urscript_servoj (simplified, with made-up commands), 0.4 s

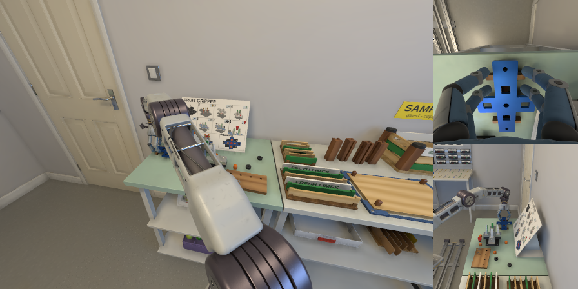R joints 22 65 39 0 76 42, 1032 -287 33, 0 1 -100, 44 -90 0, 55, tips 19 -36 147, 18 36 147, -18 35 147, -18 -35 147. Torso joints 315. Base. Head -52 31. Camera 295 119 511, 52 -68 -51, -79 -61 0
servoj([0.3808, 1.1415, 0.6720, 0.0061, 1.3287, 0.7307])
rq_move(144)
set_thumb([0.019, -0.036, 0.147])
set_index([0.018, 0.036, 0.147])
set_middle([-0.018, 0.035, 0.147])
set_ring([-0.018, -0.035, 0.147])
set_torso([0.315])
set_base([0.000, 0.000, 0.0000])
set_head([-0.9151, 0.5405])

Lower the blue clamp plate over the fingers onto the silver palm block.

servoj([0.3807, 1.1475, 0.6873, 0.0061, 1.3064, 0.7303])
set_thumb([0.019, -0.035, 0.147])
set_index([0.018, 0.035, 0.147])
set_middle([-0.018, 0.034, 0.147])
set_ring([-0.018, -0.034, 0.147])
set_base([0.000, 0.000, -0.0002])
